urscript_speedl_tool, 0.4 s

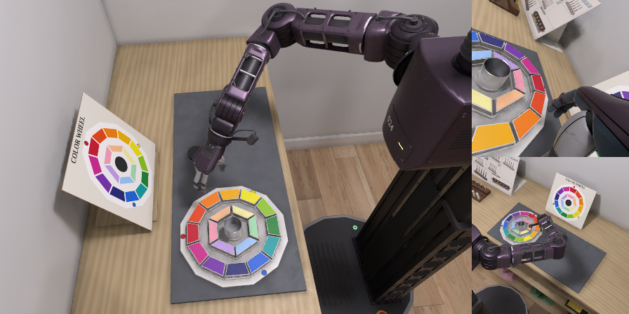R -76 800 513, 0 100 0, -64 0 -77, 69, tips 13 -1 105, 20 80 105, 5 80 106, -8 34 55, -18 32 49. Base. Camera 893, -1 81 59, 100 2 0

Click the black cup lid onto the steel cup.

speedl(in_tool([-0.215, -0.102, 0.023, 0.00, 0.01, 0.07]), a=5)
rq_move(35)
set_thumb([0.000, 0.000, 0.000])
set_index([0.000, 0.000, 0.000])
set_middle([0.000, 0.000, 0.000])
set_ring([0.000, 0.000, 0.000])
set_little([0.000, 0.000, 0.000])
set_base([0.000, 0.000, 0.000])
